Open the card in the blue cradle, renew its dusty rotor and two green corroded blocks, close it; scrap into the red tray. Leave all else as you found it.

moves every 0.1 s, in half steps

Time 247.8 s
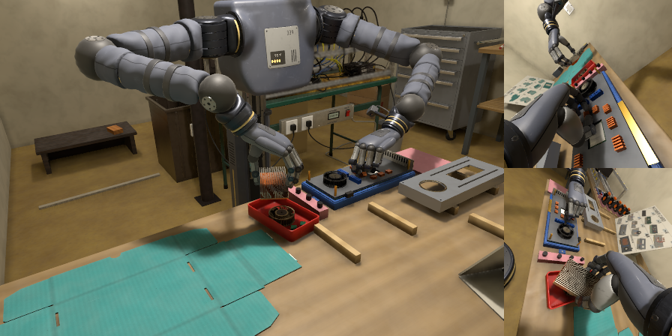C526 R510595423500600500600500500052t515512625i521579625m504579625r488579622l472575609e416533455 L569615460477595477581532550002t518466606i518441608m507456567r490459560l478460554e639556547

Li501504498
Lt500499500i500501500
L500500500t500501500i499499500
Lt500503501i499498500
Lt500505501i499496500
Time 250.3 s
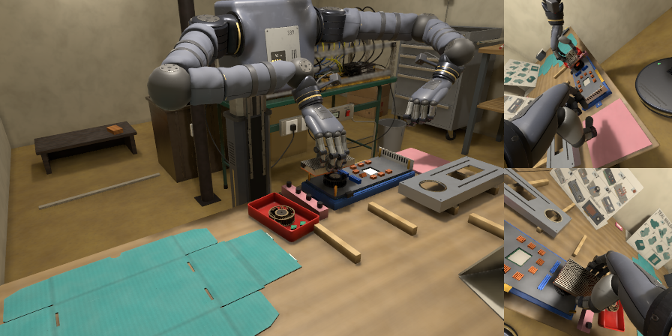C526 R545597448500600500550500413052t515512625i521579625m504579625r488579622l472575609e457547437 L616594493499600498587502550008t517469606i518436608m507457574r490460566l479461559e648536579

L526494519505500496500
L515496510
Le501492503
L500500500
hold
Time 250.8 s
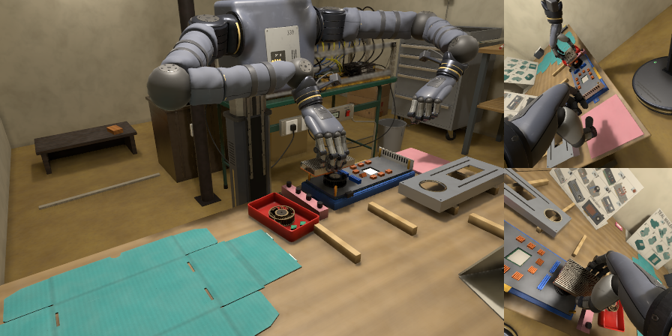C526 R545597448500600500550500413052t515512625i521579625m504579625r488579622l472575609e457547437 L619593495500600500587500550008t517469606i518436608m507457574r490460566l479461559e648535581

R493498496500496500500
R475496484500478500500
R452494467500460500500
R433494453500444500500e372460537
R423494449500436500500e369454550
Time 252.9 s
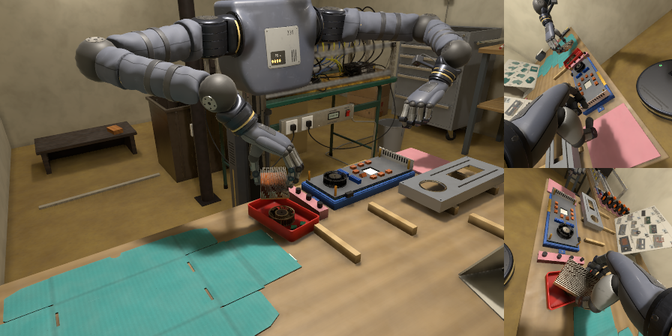C526 R510595423500600500600500499052t515512625i521579625m504579625r488579622l472575609e416533455 L609595487496600498587504550009t517471606i518436608m507457574r490460566l479461559e648537574

L402516433494500510500e491512421
L401518432493500512500
L404518434493500512500
L409514438494500510500
L419514444495500508500e476516433
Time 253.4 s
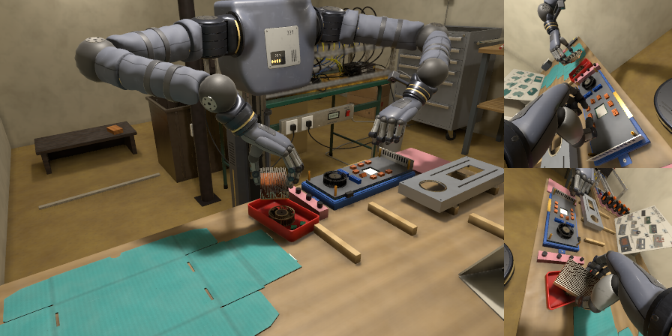C526 R510595423500600500600500499052t515512625i521579625m504579625r488579622l472575609e416533455 L582599469486599493586515549009t517470606i518436608m507457574r490460566l479461559e644543552

L431516452493498507500
L445522463494498506500
L461530475497500505500
L480534487
L495532497
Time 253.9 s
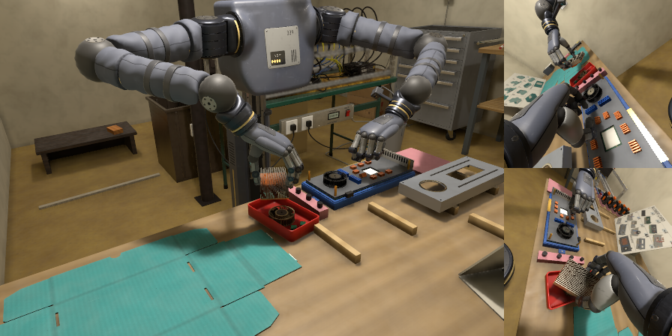C526 R510595423500600500600500499052t515512625i521579625m504579625r488579622l472575609e416533455 L569606459482598490585521549009t517470606i518436608m507457574r490460566l479461559e638549541

L502518501
hold
hold
hold
hold
L500508504482496491500
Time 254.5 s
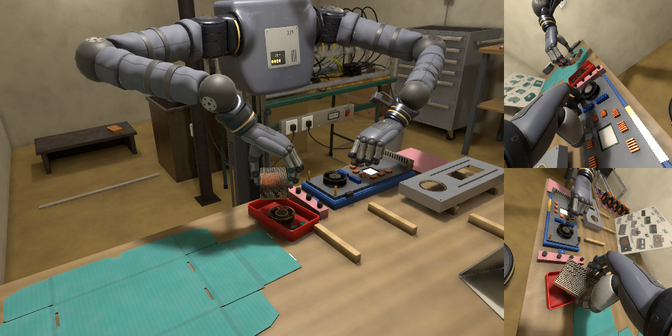C526 R510595423500600500600500499052t515512625i521579625m504579625r488579622l472575609e416533455 L569609459482598489585521549009t517470606i518436608m507457574r490460566l479461559e638550541

L498516506467494481500e514478519
L496516507463494479500
L494516506467494481500
L495518504474496488500e502530523
L499518502485498493500e498544522
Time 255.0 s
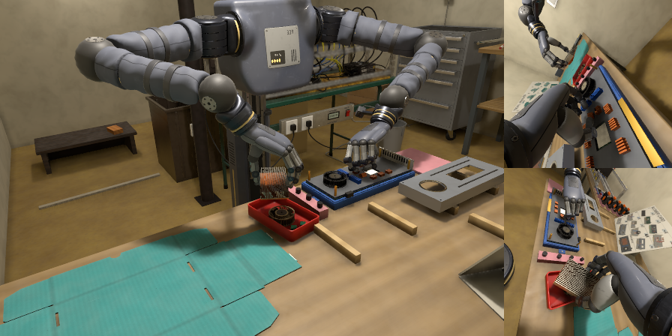C526 R510595423500600500600500499052t515512625i521579625m504579625r488579622l472575609e416533455 L568613459498592461586522547009t517470606i518436608m507457574r490460566l479461559e640549546

Rt502539490 L502516501493498496500
L502508501
hold
hold
Lt501502502
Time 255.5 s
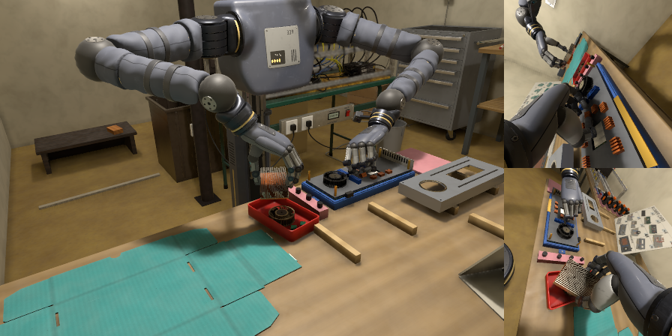C526 R510595423500600500600500499052t515512625i521579625m504579625r488579622l472575609e416533455 L569614459500591458586522547008t517470605i518436608m507457574r490460566l479461559e640553547

Lt501496501i500505500
hold
hold
Lt501498501i501505500
Lt500503501i500503500
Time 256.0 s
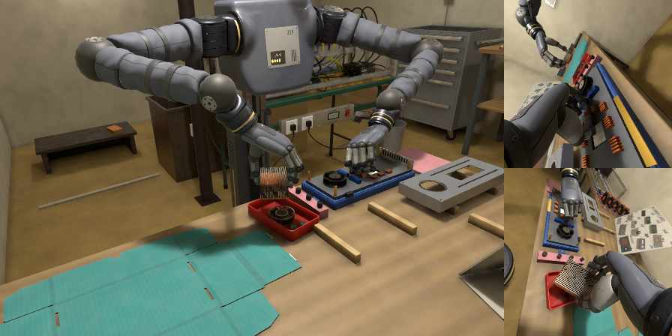C526 R510595423500600500600500499052t515512625i521579625m504579625r488579622l472575609e416533455 L569615459500591458586522547002t517466606i518440608m507457574r490460566l479461559e640553547

Lt501501500i501502499
Lt501498499i501504497m500500497r500500497l500500497
hold
Lt501496499i500505498m500500497
Lm500500497r500500497l501499498
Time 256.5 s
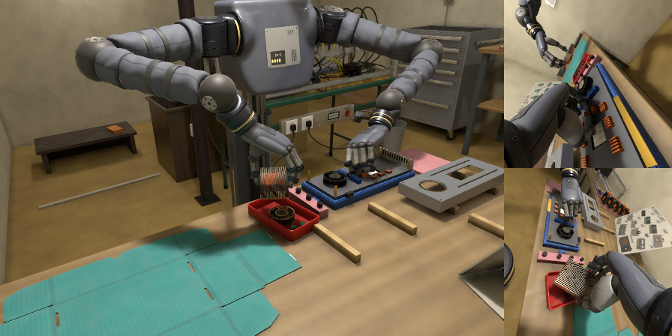C526 R510595423500600500600500499052t515512625i521579625m504579625r488579622l472575609e416533455 L569615459500591458586522547002t517466605i518441608m507457571r491460563l479461557e640553547

Lm500500497l501499498
Li501506497m500500497r500500497l500499498
Lm500500497r500500497l500500498
L500498500
L500490500m500500497r499499497l500500498
L500484500504502505500t501498499i501505497m500500497l500499498
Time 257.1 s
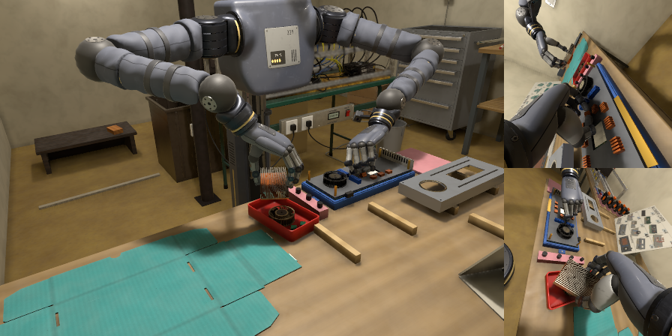C526 R510595423500600500600500499052t515512625i521579625m504579625r488579622l472575609e416533455 L569614459500591458586522547002t517466606i518442608m507456566r491460558l479460553e640553547

L500484500508506514500t500499499i500503498m500499498r499498499
L504490498509506520500m500499501r500498501l500500501e504484498
L505500496507504519500m500500503r500499502e499518509
L503506499506504516500r500500502l500501502
hold
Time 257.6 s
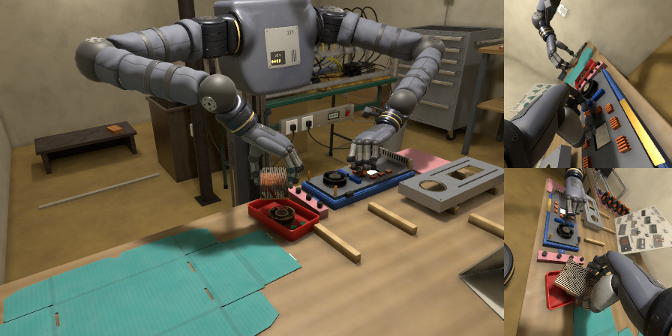C526 R510595423500600500600500499052t515512625i521579625m504579625r488579622l472575609e416533455 L569612459485592465584531545003t518467606i518442608m507456566r490458559l478459553e640553548

L499500502
hold
hold
L500502500
L500506500
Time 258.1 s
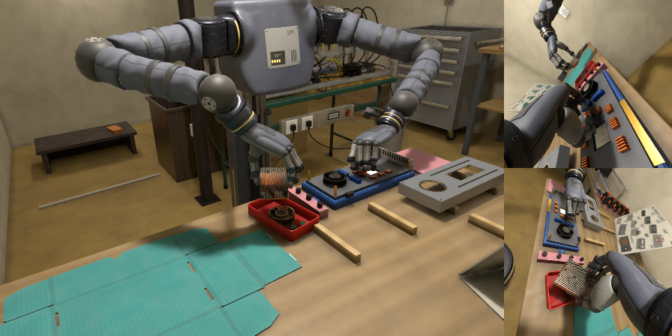C526 R510595423500600500600500499052t515512625i521579625m504579625r488579622l472575609e416533455 L569613459484592465584532545003t518467606i518442608m507456567r490459559l478460554e640553548

L500506500
L499504502
L500502504
L500502507
L501502506502500501500
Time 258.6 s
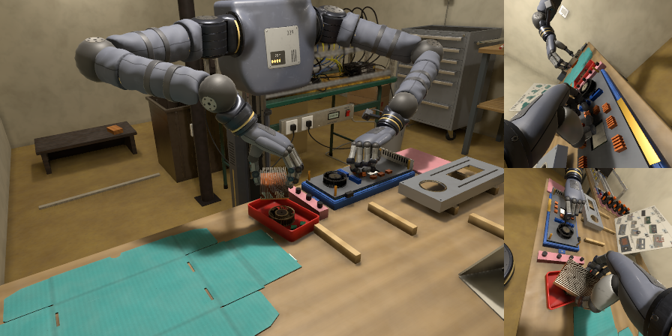C526 R510595423500600500600500499052t515512625i521579625m504579625r488579622l472575609e416533455 L568614460484592465584532545003t518467606i518442608m507456567r490459559l478460554e640554548

L501502506503500502500
L501502503508500505500
L501502498515500507500
L501502498515502510500
L501502498514502511500
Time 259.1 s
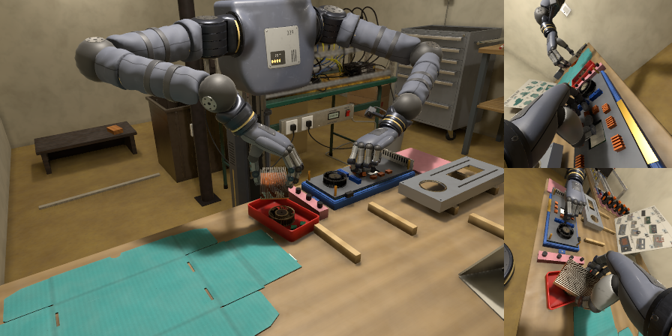C526 R510595423500600500600500499052t515512625i521579625m504579625r488579622l472575609e416533455 L569614460479594474582532547002t518466606i518441608m507456567r490459559l478460554e639556548

hold
L500500500503500502500
Lt500498499i501504498
L500500500i501503498
Lt500499499i501502499
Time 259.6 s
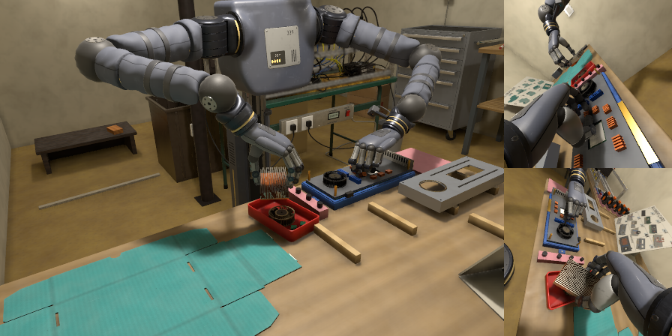C526 R510595423500600500600500499052t515512625i521579625m504579625r488579622l472575609e416533455 L568614460475594478581533548002t518466606i518441608m507456567r490459559l478460554e638557547

Lt500499500i500501500
Lt500501500i499499500
Rt500539490m501488497 Lt500503501i499498500
Lt500504501i499496500
Lt500504501
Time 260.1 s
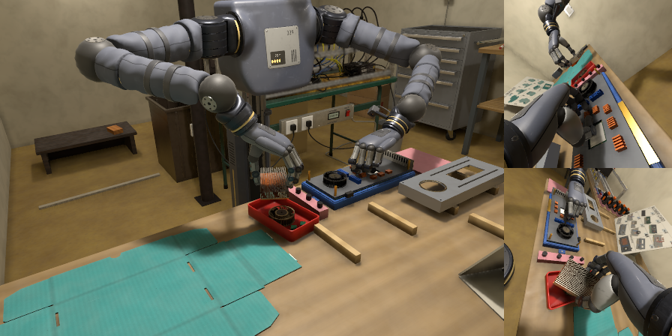C526 R510595423500600500600500499052t515512625i521579625m504579625r488579622l472575609e416533455 L568614460475594478581533548005t518468606i518439608m507456567r490459559l478460554e638557547

Lt500503500
Lt500503500
R503498502500502500500
R521500516501518503500 L502496501
R540502530501536503500 L502488501
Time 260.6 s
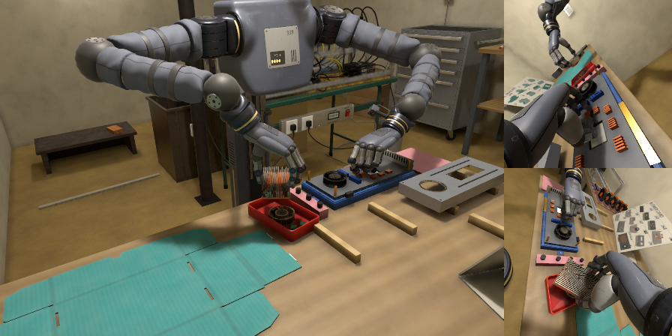C526 R512596424499600500600501494052t515512625i521578625m504579625r488579622l472575609e416533455 L568614460476594478581532548009t517471606i518437608m507456567r490459559l478460554e638557547

R553500540500546500500 L505468503500500500500i500499500m500500501r500500501l500500501e509474501
R558500544498548499500 L507452507t500499500m500500504r500501503l500500502
R561500546500552500500e543526470 L523448517502500497500m500500505r500501505
R564502548500558500500e561546463 L556460538508500491500m500500505l500500502
R567502547498560499500 L587468557510502488500r500500502
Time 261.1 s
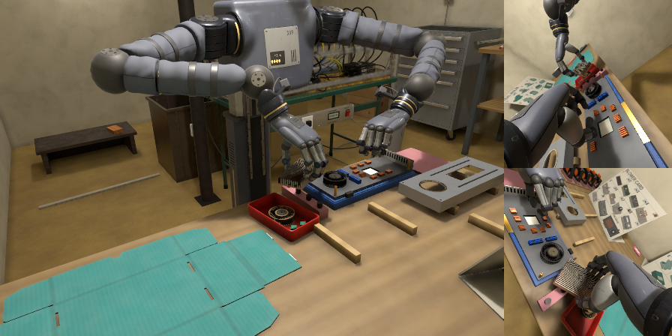C526 R527597436499600501586501450052t515512625i521578625m504579625r488579622l472575609e426539448 L575604464479596480582528549009t517470606i518436608m507456572r490460564l478460556e643548552

R566498545498556499500 L600472566513502487500m499500502r500500502l500500502
R557498541500550500500 L601476569514502485500e522462571
R547500534500542500500t502539490 L596476566514502485500e516462565
R537502528498534499500 L589478561513502487500m500500501l501500501e511468561
R529500521498528499500 L579480555512502489500
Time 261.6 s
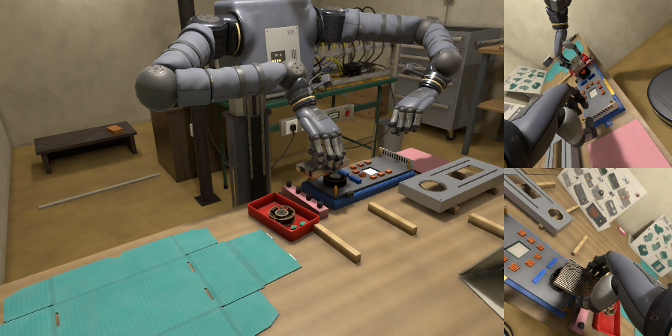C526 R543597447500600500555499417052t515512625i521579625m504579625r488579622l472575609e451547439 L604596484492599493586511550009t517470606i518436608m506457574r490460566l478460558e648539571

R521498516500520500500 L570484549512502489500
R511498509 L560486540509502489500l500501501
L549488531507500493500
L536490525506500494500
L524492518
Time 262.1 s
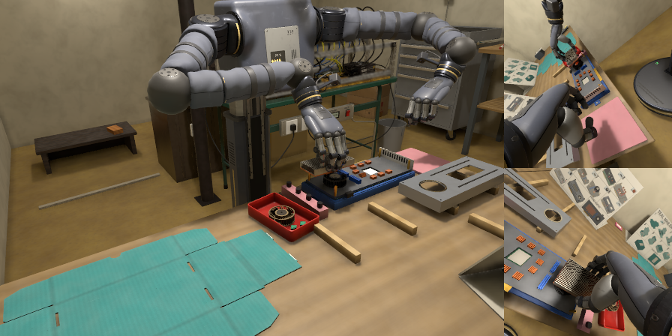C526 R545597448500600500550500413052t515512625i521579625m504579625r488579622l472575609e457549438 L617593494499600500587501550009t517470606i518436608m506457574r490460566l478461559e648535580

L514496509502500497500
R500498500
hold
hold
hold
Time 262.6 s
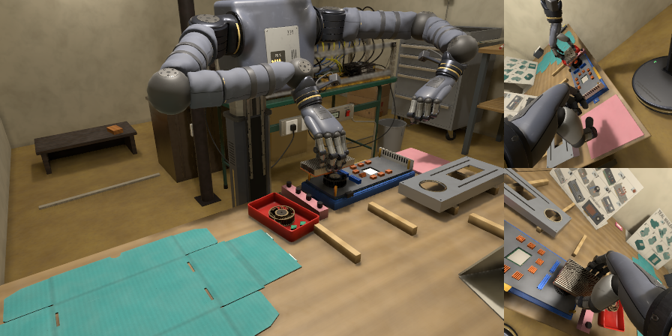C526 R545597448500600500550500413052t515512625i521579625m504579625r488579622l472575609e457549438 L619593494500600500587500550009t517470606i518436608m506457574r490460566l478461559e648535581

R478496486500482500500
R455496469500462500500
R435494454500446500500
R424494447502436501500
R424492447501436498500
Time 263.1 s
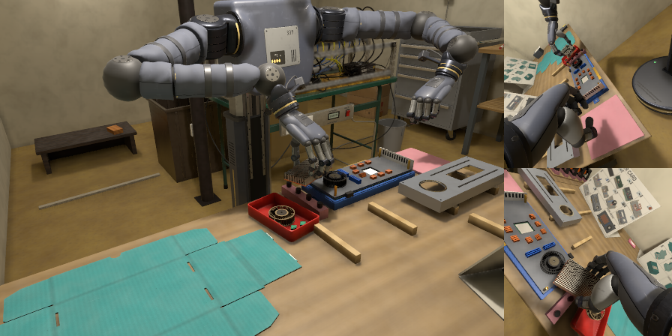C526 R530597438499600500582501442052t515512625i521579625m504579625r488579622l472575609e433542444 L618593494500600500587500550009t517470606i518436608m506457574r490460566l478461559e648535581

R431492449501440498500e412458549
R437492453499444497500e437464540
R444492457499450497500e457476530
R450494463500456500500
R458494469500462500500
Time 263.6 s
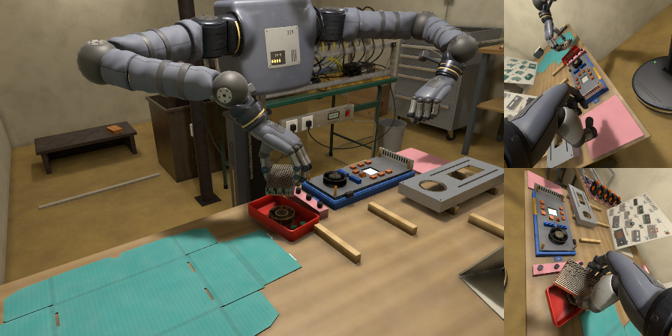C526 R514596426500600500599500485052t515512625i521579625m504579625r488579622l472575609e417535454 L618593494500600500587500550009t517470606i518436608m506457574r490460566l478461559e648535581

R467494477500470500500
R476494482498476499500
R486496491500486500500
hold
hold
hold
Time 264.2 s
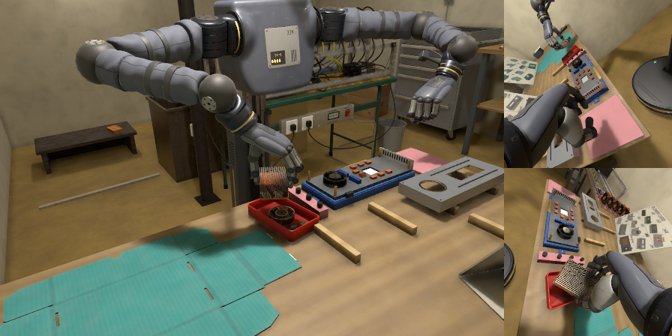C526 R510595423500600501600500499052t515512625i521579625m504579625r488579622l472575609e416535455 L618593494500600500587500550009t517470606i518436608m506457574r490460566l478461559e648535581

L475504484498500503500i500499499
R500498500 L447510464496500507500e500506462
L423514446495500508500e499510442
L410516436495500508500e496512429
L401518432494500510500e491516421
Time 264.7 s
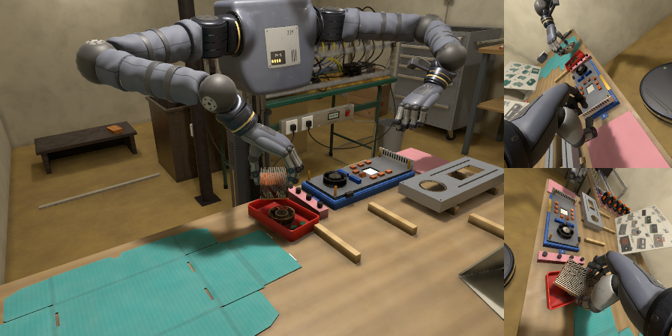C526 R510595423500600501600500499052t515512625i521579625m504579625r488579622l472575609e416535455 L603596484494600497586506550009t517470606i518435607m506456574r490460566l478461559e648537569

L401516432493500512500
L404516434493500512500
L411516439494500510500
L419514444494500510500e475520432
L431516452495500508500
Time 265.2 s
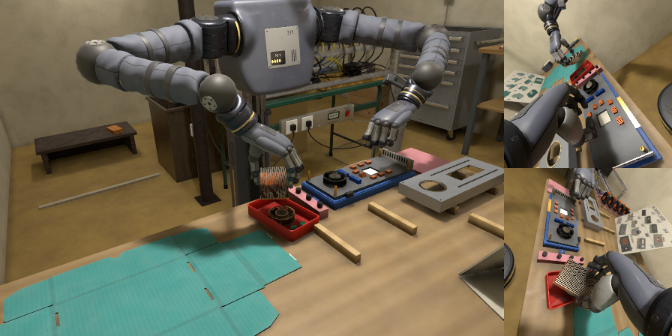C526 R510595423500600500600500499052t515512625i521579625m504579625r488579622l472575609e416535455 L578600466485598492585517549009t517470606i518435607m506456574r490460566l478461559e642543548

L447522464494500506500
L461530475495500504500
L480532487
L493532496
L502520501
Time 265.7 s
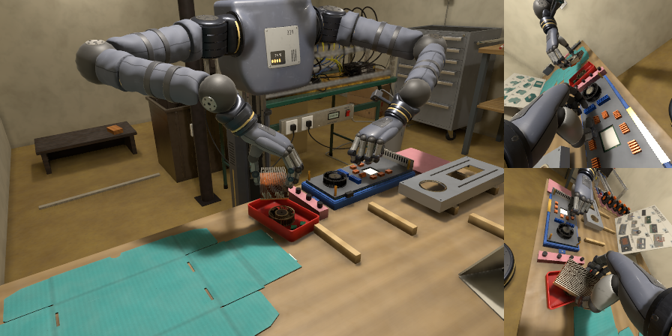C526 R510595423500600501600500499052t515512625i521579625m504579625r488579622l472575609e416535455 L569608459481598489585521549009t517470606i518435607m506456574r490460566l478461559e638550541

hold
hold
hold
hold
L499508502485496490500
L497516505467492481500e513474513
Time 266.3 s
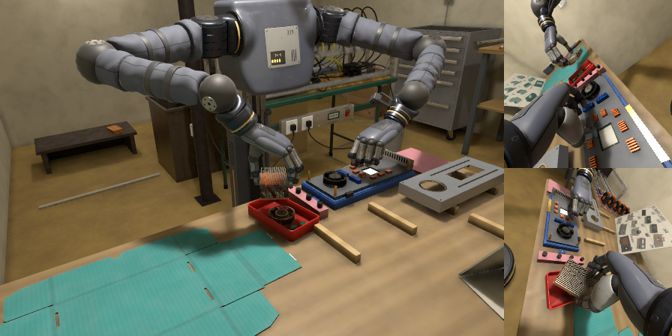C526 R510595423500600501600500499052t515512625i521579625m504579625r488579622l472575609e416535455 L569610459485598485585521549009t517470606i518435607m506456574r490460566l478461559e638550542

L497516508463492479500e513472513
L496514507466496483500e508496514
L495516504473498487500e503526521
L498518503484498492500e499540521
L502516501493498496500e496534514
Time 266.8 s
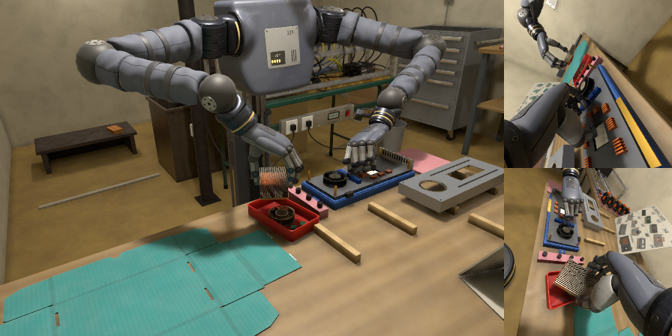C526 R510595423500600501600500499052t515512625i521579625m504579625r488579622l472575609e416535455 L568614459499591459586522547009t517470606i518435607m506456574r490460566l478461559e640551546

Le497518508
Lt500501501
L500504500
Lt501502502
Lt500497501i500505500
Lt500496501
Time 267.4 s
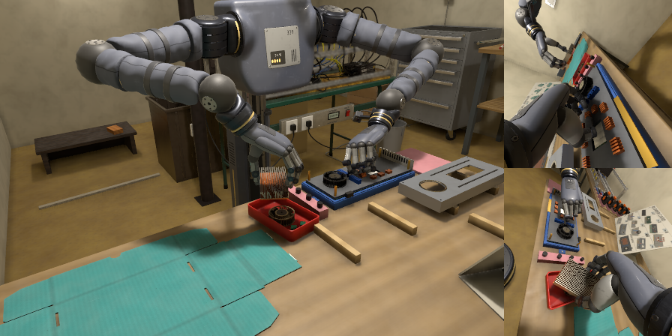C526 R510595423500600500600500499052t515512625i521579625m504579625r488579622l472575609e416535455 L569614459500591458586522547008t517469605i518436607m506456574r490460566l478461559e640553547

hold
Lt501498501i501505500
Lt501504501i501505500
Lt501503501i500501500
Lt501500499i500501498m500500499r500500499l501500499
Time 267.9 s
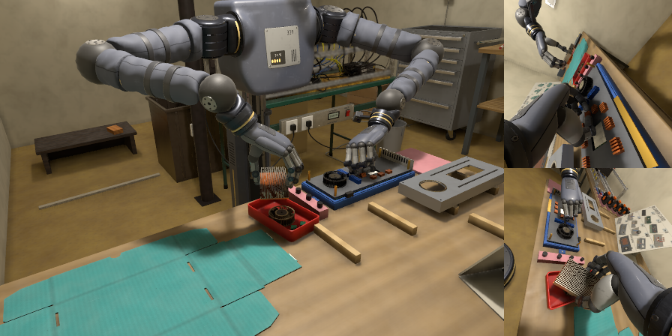C526 R510595423500600501600500499052t515512625i521579625m504579625r488579622l472575609e416535455 L569614459500591458586522547003t517467606i519442608m506457574r490460566l478461559e640553547

Lt501497499i500503498m500500497r500500497l501500497
hold
Lt501496499i501505498m500500497r500500497
Lm500500497r500500497l501499498
Lt501497499m500500497l501499498
Lm500500497r500500497l500499498
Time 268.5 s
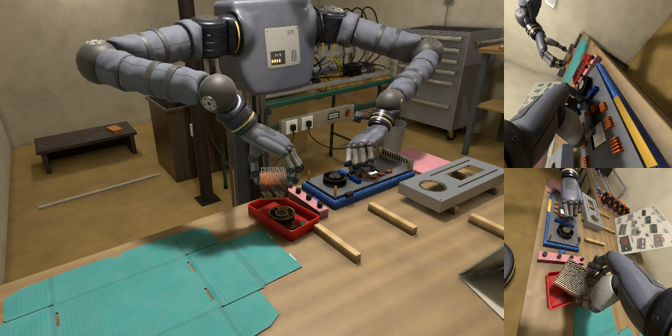C526 R510595423500600500600500499052t515512625i521579625m504579625r488579622l472575609e416535455 L569615459500591458586522547002t517466605i518441608m506456569r490460561l479460555e640553547

L500500500
L500492500m500500497r500499497l500500498
L499484502502502504500t501498499m500500497
L500484500505504510500t500499499i500503498l500499498
L504488498510506518500i500502499m500499500r499499500l500499500
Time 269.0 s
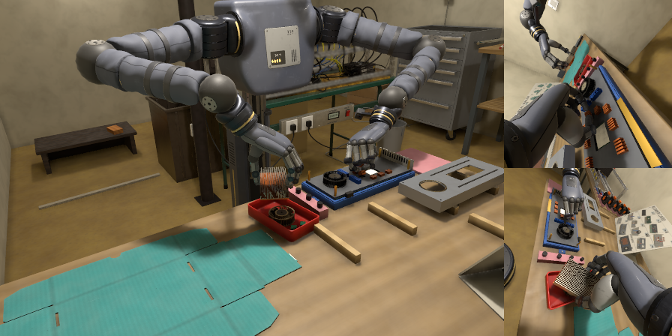C526 R510595423500600501600500499052t515512625i521579625m504579625r488579622l472575609e416535455 L568613460497591459586523546003t518466606i519441608m506456565r490459558l479460553e640550546

L505496496510506518500m500500502r500499501l500500501
L502504497508506514500r500500502
L500506500505504510500
hold
hold
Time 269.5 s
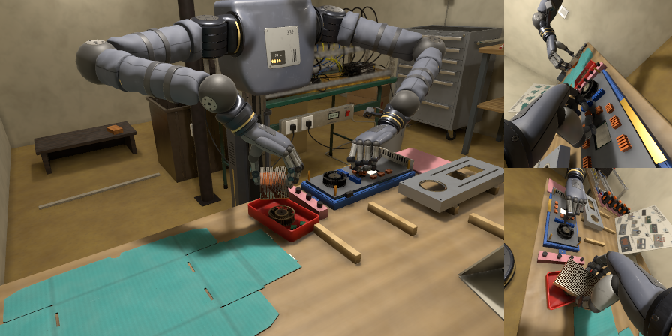C526 R510595423500600501600500499052t515512625i521579625m504579625r488579622l472575609e416535455 L569613459484593466584531544002t518466606i518441608m506456567r490459560l478459554e640552547

hold
L500502500
L500506500500502500500
L500506500m500500501r500500501l501500501
L499504502
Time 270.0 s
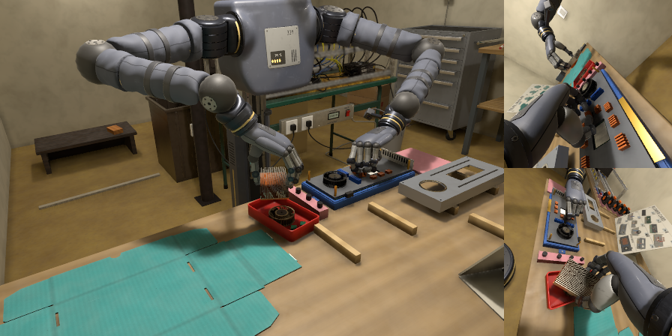C526 R510595423500600501600500499052t515512625i521579625m504579625r488579622l472575609e416535455 L569614459484593466585531543002t518466606i518441608m506456567r490459560l479460554e640553547

Rt503539490i499478495 L500502504
L500502507
L500502507502500501500
L501502506503500502500
L502502501508500505500
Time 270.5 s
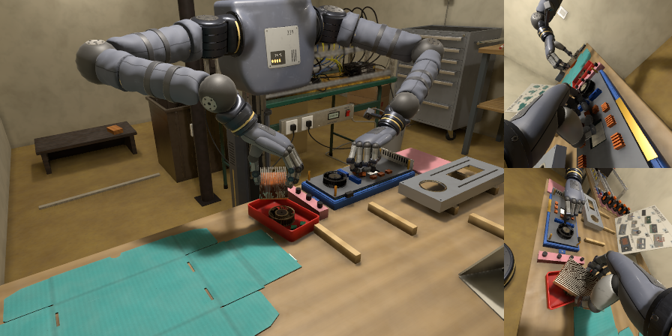C526 R510595423500600501600500499052t516512625i520579625m504579625r488578622l472575609e416535455 L569614460483593468584531544002t518466606i518441608m506456567r490459561l479459555e640553547

L503502499515500507500
L501502498515500510500
L502502497514500511500
Rt500539490
hold
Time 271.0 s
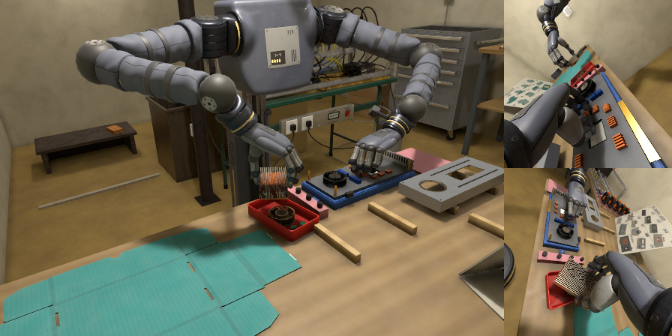C526 R510595423500600501600500499052t516512625i520579625m504579625r488578622l472575609e416535455 L569615460475594478582532547002t518466606i518441608m506456568r490459561l479459555e638556546

hold
Lt499500500
Lt499500500i500501500
Lt500501500i500499500
Lt501502500i500498500
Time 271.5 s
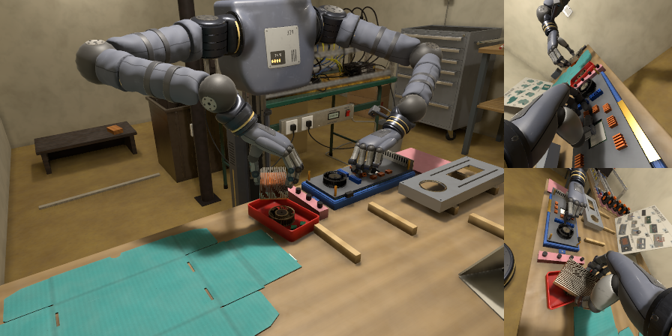C526 R510595423500600501600500499052t516512625i520579625m504579625r488578622l472575609e416535455 L569615460476595478582532547003t517466605i518440608m506456568r490459561l479459555e638556546

Lt501504501i500496500
Lt500503501
Lt500503501
Lt500503500
R505498503500502500500 L499500502
R521500516499518502500 L499494502
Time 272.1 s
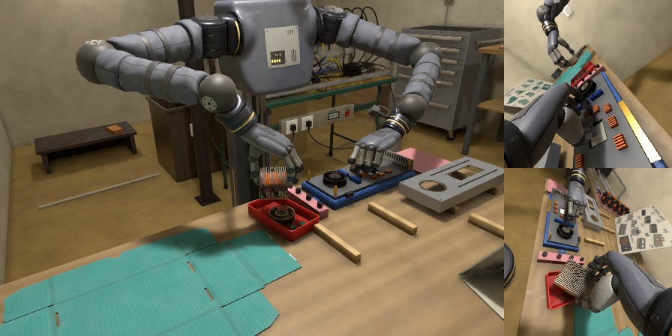C526 R510595423500600500600500499052t516512625i520579625m504579625r488578622l472575609e416535455 L569614460476595478582532547007t518469605i518437608m506456568r490459561l479459555e638556546

R540502530499536502500 L502486501t500502501
R553500540500546500500 L505468503500500500500t500500501m500500501r500500501l500500501
R557500545500548500500 L507452507m500500504r500500502l500501502e512464503
R561502546500552500500e543526470 L523450517504500498500t500499500m500500505r500501503l500500503e518458516
R564502548500558500500e561546463 L556460538508500491500m500500505r500501503l500500502e525458542
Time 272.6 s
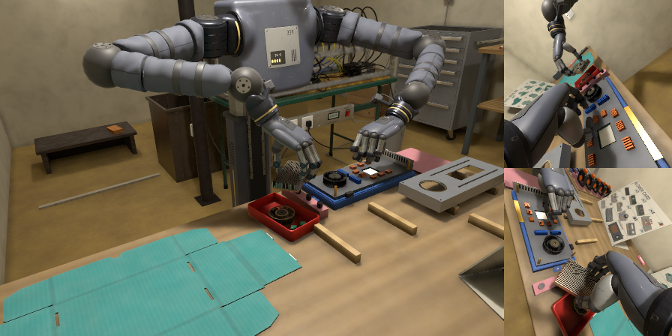C526 R524596433499600500592501460052t516512625i520579625m504579625r488578622l472575609e422537450 L571605462477595479582531548008t518470606i518437608m506457571r490459562l479460556e641549548

R569502548498560499500 L585468556510502488500r500501503l500500502e529462563
R566500545498556499500 L599472568513502487500e527464574
R558498539498550499500 L600474570514502485500e522462573
R545498533500542500500 L596476566514500485500l500501501e515468569
R537500528500534500500 L589478561513500487500e510474563
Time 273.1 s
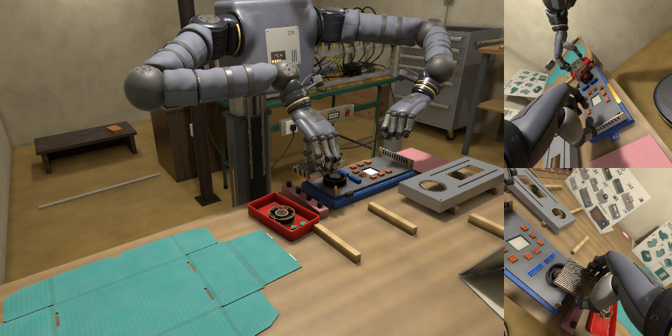C526 R540597445500600500562500422052t516512625i520579625m504579625r488578622l472575609e446548440 L597598479489599490585514550008t518470606i518437608m506457574r490460565l479460559e647539567

R529500521499528502500 L581482556510502488500r500500501e506478554
R523500517499520502500 L572484548509502489500e504480543
Rt499539490i500479495 L560486540510500492500e502484534
L548488533507500493500e501486529
L536492525506500494500
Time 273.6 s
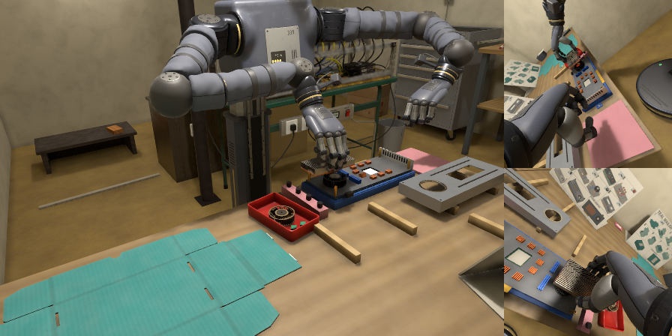C526 R545597448499600499550500413052t515512625i521578625m504579625r488579622l472575609e457551439 L614594491497600498586504550008t518470606i518437608m506457574r490460566l478461559e648534579

R497498501 L524492518505500496500
L512496510
L505500503501500498500
hold
L498500499
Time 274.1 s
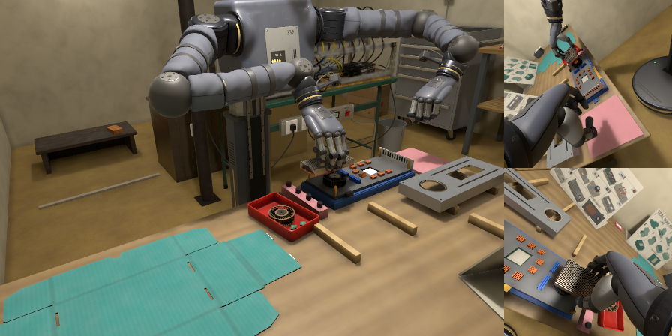C526 R545597448499600500550500413052t514512625i521578625m504579625r488579622l472575609e457551439 L619593495500600500586500550008t518470606i518437608m506457574r490460566l478461559e648534581

Rt502539490
hold
L498498499
hold
hold
hold
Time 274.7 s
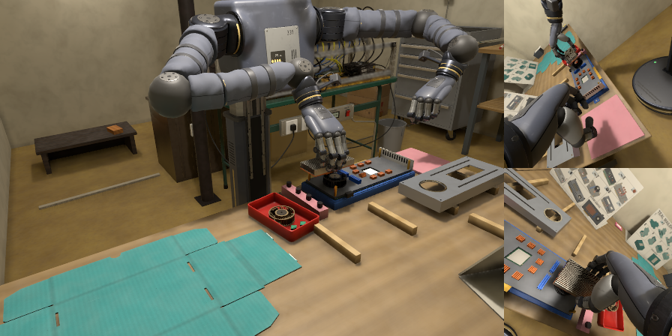C526 R545597448499600500550500413052t514512625i521578625m504579625r488579622l472575609e457551439 L619593494500600500586500550008t518470606i518437608m506457574r490460566l478461559e648534581

R478496486500482500500
R455496469500462500500
R435496454501446498500
R424494447503436499500
R423492446501434498500
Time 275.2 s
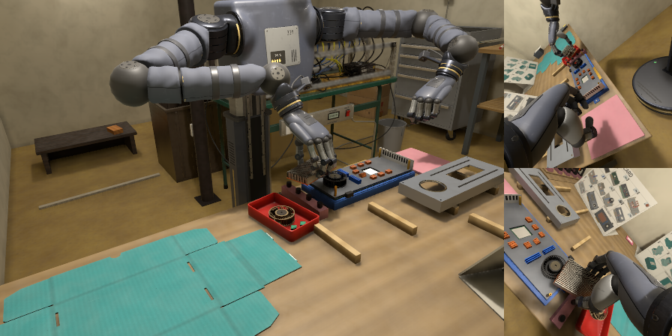C526 R532597439499600500578501437052t515512625i521578625m504579625r488579622l472575609e433544445 L618593494500600500586500550008t518470606i518437608m506457574r490460566l478461559e648534581

R428490449499438497500e409456551
R437490453501444498500e438464539
R444492457500450500500e462474526
R451494462498456499500
R458494469498464499500
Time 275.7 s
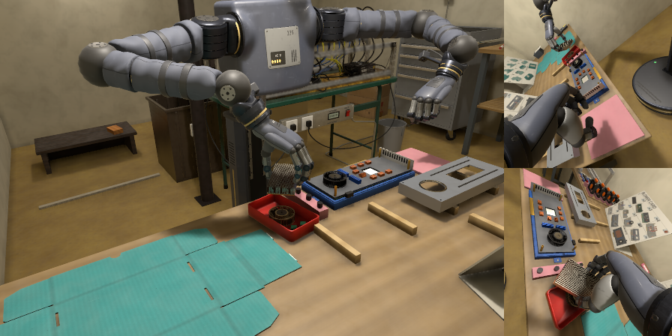C526 R516596427500600500598500483052t515512625i521578625m504579625r488579622l472575609e417536454 L618593494500600500586500550008t518470606i518437608m506457574r490460566l478461559e648534581

R466496479500470500500
R476496485500476500500
R488496493
R497498498500496500500
Rt503539490r500494499
